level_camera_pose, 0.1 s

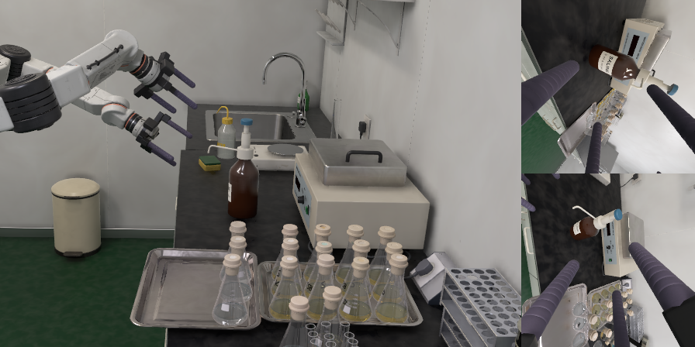R -185 429 1809, 66 60 45, 23 -73 65, 87. L -233 658 2040, 86 47 -21, 51 -76 41, 116. Camera 1643, 2 33 94, 100 -5 0
R454607702566560545523427565087 L442664760586547479551424541116

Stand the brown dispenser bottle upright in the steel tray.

R458611708565565538537428559087 L447671760586547479552419528116
